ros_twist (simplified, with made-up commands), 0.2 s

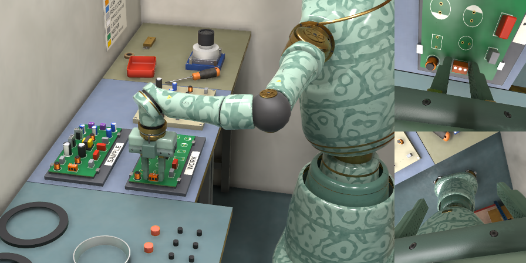R 402 -129 301, 0 0 -100, 0 -100 0, 110. L 405 561 18, 0 0 -100, -98 -21 0, 28. Base. Camera -228 1787 953, 33 -80 -51, -92 -39 1

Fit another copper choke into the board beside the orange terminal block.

right_twist: {linear: {x: 0.000, y: 0.000, z: 0.000}, angular: {x: 0.00, y: 0.00, z: 0.00}}
right_gripper: {position: 0.110}
left_twist: {linear: {x: 0.001, y: -0.011, z: 0.042}, angular: {x: 0.00, y: 0.00, z: 0.00}}
left_gripper: {position: 0.036}
cmd_vel: {linear: {x: 0.000, y: 0.000}, angular: {z: 0.00}}
